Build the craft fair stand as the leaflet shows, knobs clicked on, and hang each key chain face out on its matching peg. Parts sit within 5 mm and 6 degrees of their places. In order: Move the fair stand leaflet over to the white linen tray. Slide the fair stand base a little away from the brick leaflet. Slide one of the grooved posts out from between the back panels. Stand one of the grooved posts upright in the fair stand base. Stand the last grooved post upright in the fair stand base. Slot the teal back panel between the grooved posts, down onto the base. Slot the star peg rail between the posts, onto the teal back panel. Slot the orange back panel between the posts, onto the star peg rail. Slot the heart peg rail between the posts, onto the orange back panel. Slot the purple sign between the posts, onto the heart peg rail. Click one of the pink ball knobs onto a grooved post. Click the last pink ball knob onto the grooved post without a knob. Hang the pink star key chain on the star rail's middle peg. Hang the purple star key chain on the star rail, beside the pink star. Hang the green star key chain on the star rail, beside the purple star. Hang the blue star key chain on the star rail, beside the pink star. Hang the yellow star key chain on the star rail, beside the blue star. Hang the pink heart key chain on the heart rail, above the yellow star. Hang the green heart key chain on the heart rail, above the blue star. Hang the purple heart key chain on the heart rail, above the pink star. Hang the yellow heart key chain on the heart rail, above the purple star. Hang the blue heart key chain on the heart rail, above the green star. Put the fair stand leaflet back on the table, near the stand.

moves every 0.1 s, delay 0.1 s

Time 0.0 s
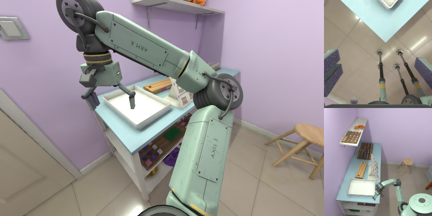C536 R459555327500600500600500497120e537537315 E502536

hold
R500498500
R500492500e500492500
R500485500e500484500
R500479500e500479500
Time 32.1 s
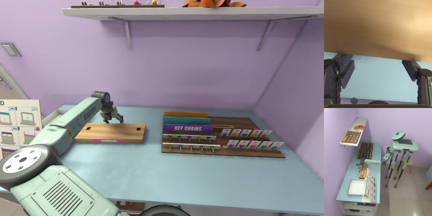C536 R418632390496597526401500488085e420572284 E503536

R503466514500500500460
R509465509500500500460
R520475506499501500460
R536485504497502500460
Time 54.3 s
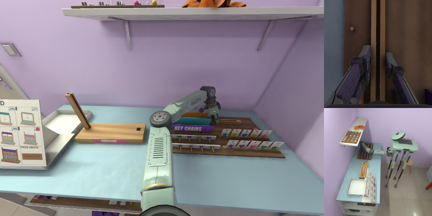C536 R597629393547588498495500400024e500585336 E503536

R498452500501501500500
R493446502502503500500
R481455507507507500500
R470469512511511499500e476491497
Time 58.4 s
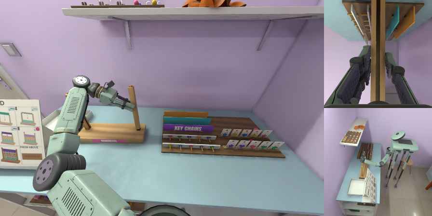C536 R459583370588547498502500600024e423589290 E503536

R500509500
R499510500
R499507500
R500504500
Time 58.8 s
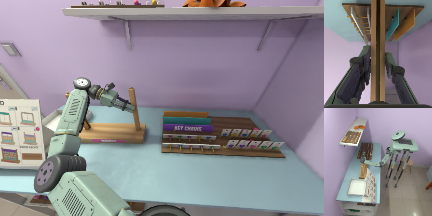C536 R459586370588547498502500600024e423591289 E503536

hold
hold
hold
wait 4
R500506500
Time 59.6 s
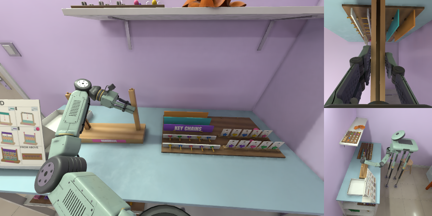C536 R459587370588547498502500600024e422592289 E503536

R500513500
R499516500
R499514500500501500522
R500509500
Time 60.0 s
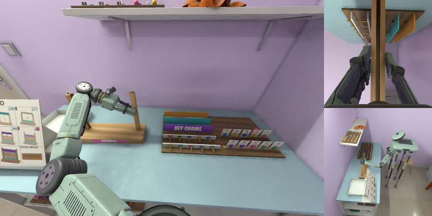C536 R459591370588547498502500600024e422594288 E503536

hold
hold
hold
hold
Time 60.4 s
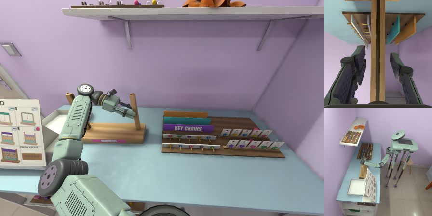C536 R459594370588547498502500600046e423595288 E503536

hold
hold
R498499499500494500500
R496497497500487500500
R492494495500484500500
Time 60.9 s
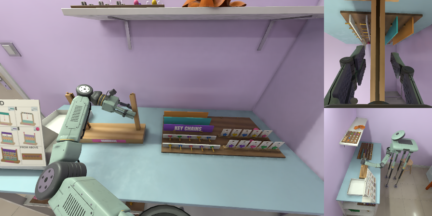C536 R459593370588547503496501600046e422596287 E503536

R489491493501484500476
R483485489500485500500
R481481482500488501500
R493487472500494503500
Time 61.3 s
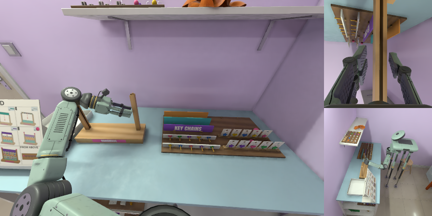C536 R453588366585547524473500596035e417599273 E503536

R509497463499498505500
R526506459499502508500e494503466
R539511459498505511500
R551514469497507514500
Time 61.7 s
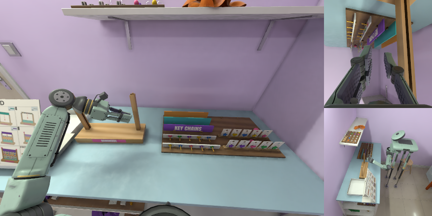C536 R459588350579556525471498596022e413600258 E503536

R557515483497507515500
R560516497497508516500
R558515507498508516500
R559515513498507515500
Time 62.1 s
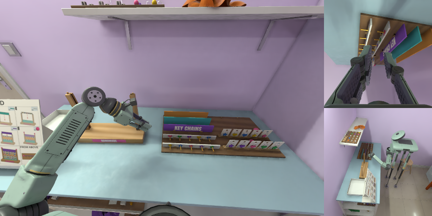C536 R484594344566574515482496598022e413594260 E503536

R560515516498506515500
R558514520498506515500
R555513524498506515500
R552512530498506514500
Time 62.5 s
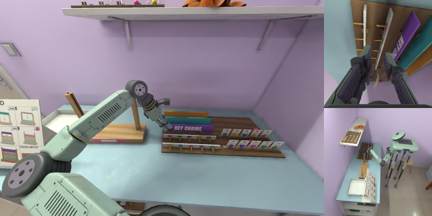C536 R509600352548588507492496600022e419579283 E503536

R551512536499506513500
R547511542499505511500
R542509546499504510500
R536508548500503509500
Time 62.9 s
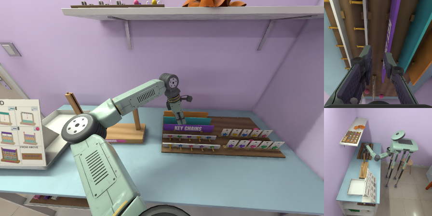C536 R530605368531595500502499600022e439567310 E503536

R530507546501502507500
R520504537501501505500
R513502526501501503500
R506501514
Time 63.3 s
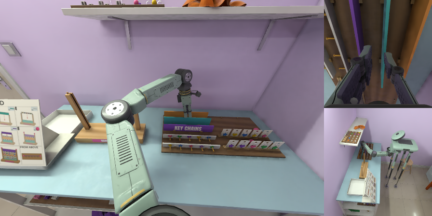C536 R542608385521598499505500600022e462564325 E503536

hold
R499500501
R499500500500500500500
hold
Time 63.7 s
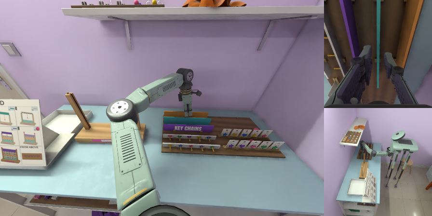C536 R542608387521598499505500600022e465564326 E503536

R500503500
R500515500
R499528500
R499536501
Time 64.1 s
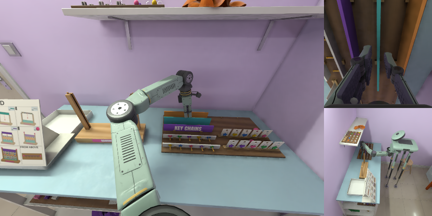C536 R542612387521598499505500600022e465565326 E503536

R500535500
R501527500
R500518500
R500508500
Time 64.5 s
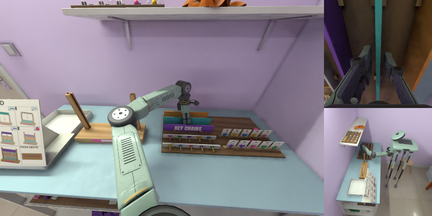C536 R542626387521598499505500600022e463573327 E503536

hold
hold
R500500500500500500478
hold
hold
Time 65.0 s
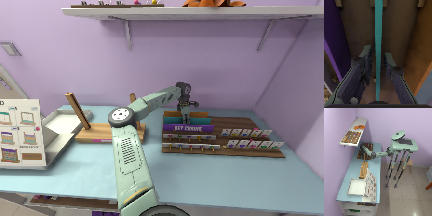C536 R542627387521598499505500600019e463573327 E503536

hold
hold
hold
hold
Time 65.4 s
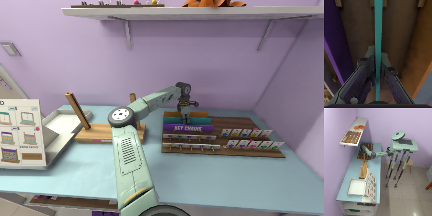C536 R542627387521598499505500600006e463573327 E503536

hold
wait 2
R500487500
R499472499
R498456497
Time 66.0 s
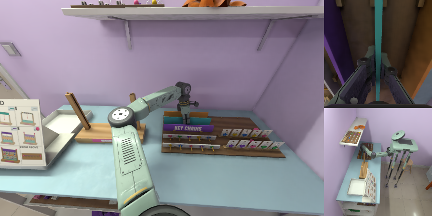C536 R542623387521598499505500600005e463570326 E503536

R496448494
R490448485500502500500
R483453475499503500500
R478459467499504500500
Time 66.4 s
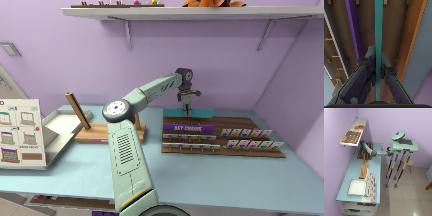C536 R540604384521598499506499600005e462562324 E503536

R475465462499505500500
R473468459499505500500
R472468458499505500500
R472467458499505500500
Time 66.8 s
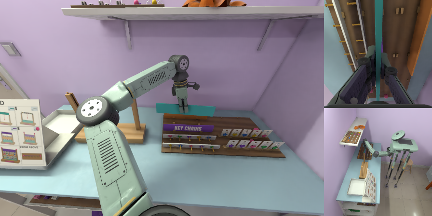C536 R529588368521598498512499599005e450554314 E503536

R473468459499505501500
R475470462499504501500
R476473465499504500500
R482480474499503500500
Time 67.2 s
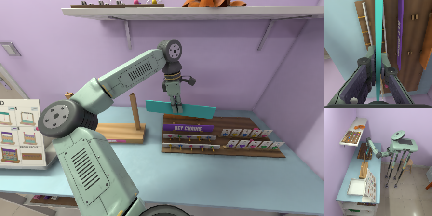C536 R516572348520598497520499598005e437549300 E503536

R488487482499502500500
R495494492
R499498498499501500500
hold
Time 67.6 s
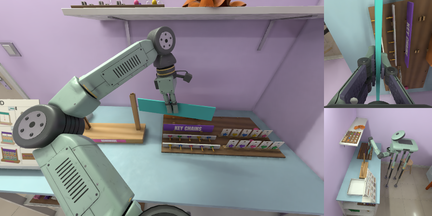C536 R512567342520598496522500598005e435548297 E503536

R500500500
B500500501
B502503509
B504508525
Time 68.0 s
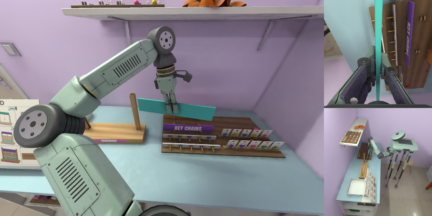C536 R512567342520598495523500597005e435548297 E503536

B507514542
B509518554
B510520561
B509520561
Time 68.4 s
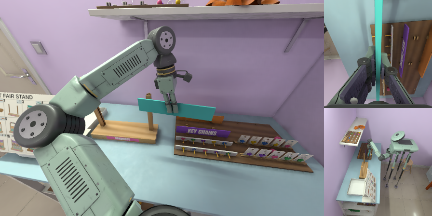C536 R512567342520598495523500597005e435548297 E503536

B509519557
B507515546
B505509530
B502504513
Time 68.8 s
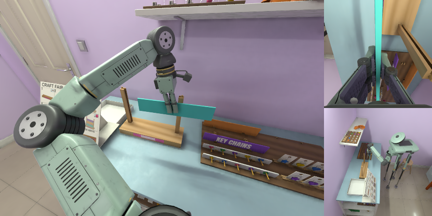C536 R512567342521598495522500597005e435549296 E503536

hold
hold
hold
hold
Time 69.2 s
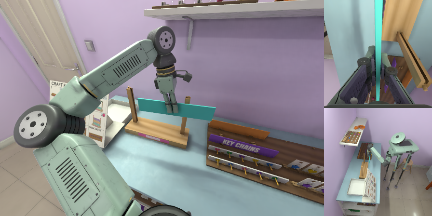C536 R512567342520598495523500597005e435548297 E503536

R489494509500501500500
R477486518500503500500
R466480527500504500500e503493499
R459477533500505500500e506483496
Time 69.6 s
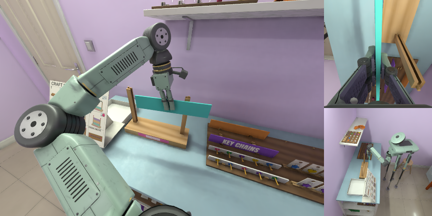C536 R507564346520598495525500597005e435549297 E503536

R461477536500505500500e511484502
R471482537501504501500e517486509
R484489538e522486514
R498496535501501501500e523489517
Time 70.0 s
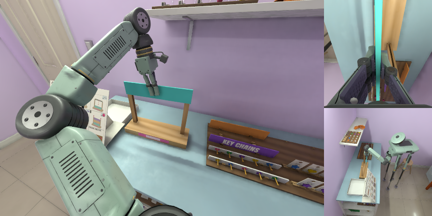C536 R491555361521598493532500595005e440542299 E503536

R505500531e522493517
R507502524
R505501514
hold
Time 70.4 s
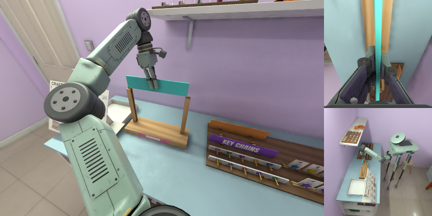C536 R492555374520598493533500595005e449539306 E503536

hold
hold
hold
hold
R501500500
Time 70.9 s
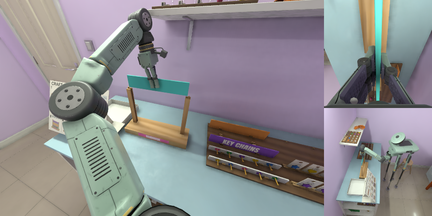C536 R492555375520598493532500595005e450539307 E503536

hold
hold
R500500500
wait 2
R500505500
R500509499
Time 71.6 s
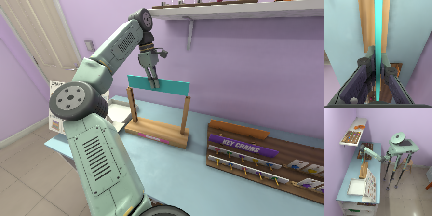C536 R493555375520598493532500595005e450539307 E503536

R499509499
R500507500
hold
hold
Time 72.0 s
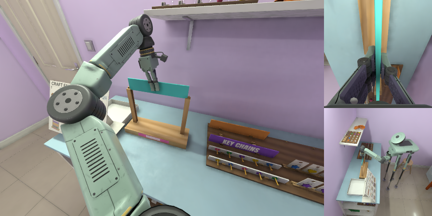C536 R493559375520598493532500595005e448541306 E503536

R499500500
hold
R500500500
hold
R500507500
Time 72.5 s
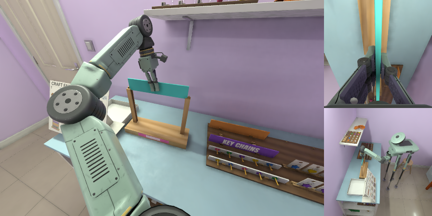C536 R492559375520598493532500595005e448542306 E503536

R500519500
R500531500
R500538500
R500540500
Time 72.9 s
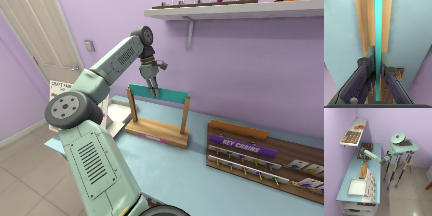C536 R493569375520598493532500595005e445546306 E503536

R500541500
R500541500
R500540500
R500541500
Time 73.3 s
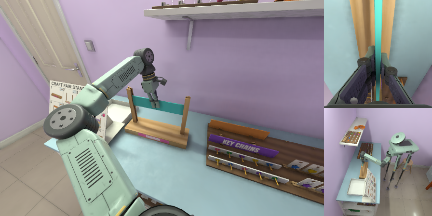C536 R493587375520598493532500595005e439555305 E503536

R500541500
R500540500
R500541500e493517497
R500537500
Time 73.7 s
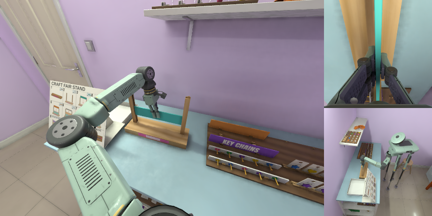C536 R493605375520598493532500595005e435564304 E503536

R500531500
R500524500
R500516500
R500508500500500500516
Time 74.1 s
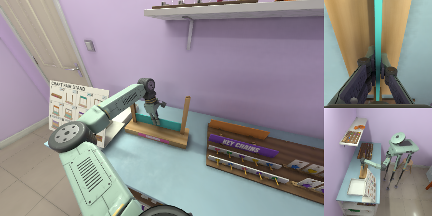C536 R493618375520598493532500595005e433571304 E503536

R500503500
hold
hold
hold
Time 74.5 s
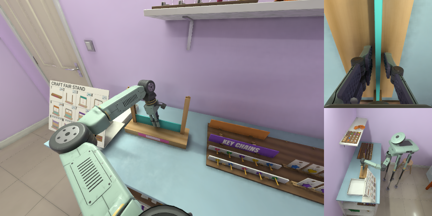C536 R493620375520598493532500595022e433572303 E503536

hold
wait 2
R500485500
R500470499
R502463497
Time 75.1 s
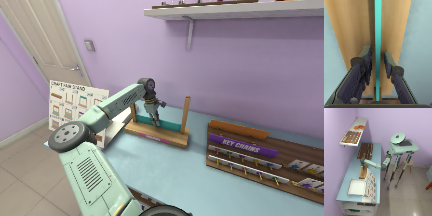C536 R493615375520598493532500595022e433571303 E503536

R505466493
R512479481
R521492468
R532500458
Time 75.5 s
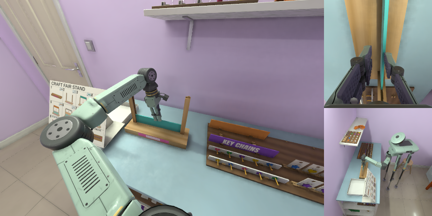C536 R497604369520598494532500595022e433564302 E503536

R539503454
R544504456
R548504459
R551504464499501500500
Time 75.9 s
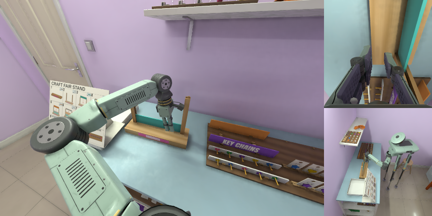C536 R514605350519598494532499595022e431562299 E503536

R556504467
R558504471499501499500
R559505473
R560504475
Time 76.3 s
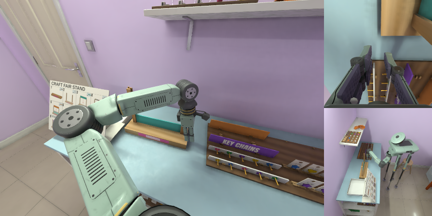C536 R538606336519598493534500594022e440558308 E503536

R560504476
R560504476
R559504477500501499500
R559504477e554501525
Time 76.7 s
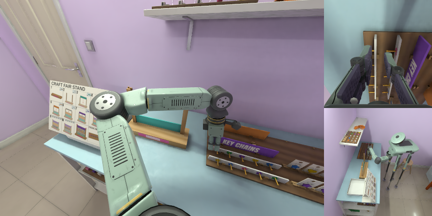C536 R567608324519598493534500594022e465552323 E503536

R559504476e557507523
R560504476e560502517
R558505477e558499511
R549511480e551500506
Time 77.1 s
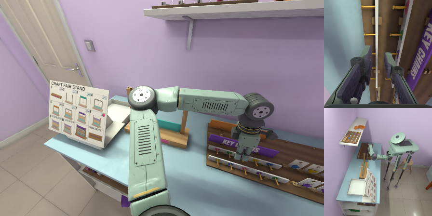C536 R589610315519598493535500594022e485553329 E503536

R539517485e540504504
R523521492
R510521497
R502513500
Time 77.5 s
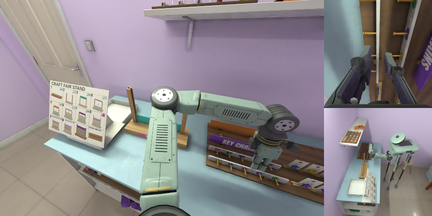C536 R603618309519598493535500594022e503554331 E503536

hold
hold
R500500500
R500503500500501500500
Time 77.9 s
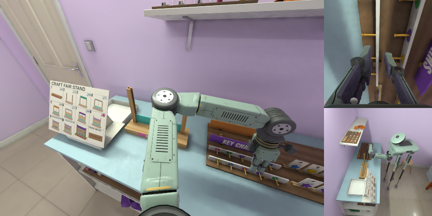C536 R603620309520598493534500594022e503556332 E503536

R500513500501501500500
R500523499
R500524499501500499500
R500518500
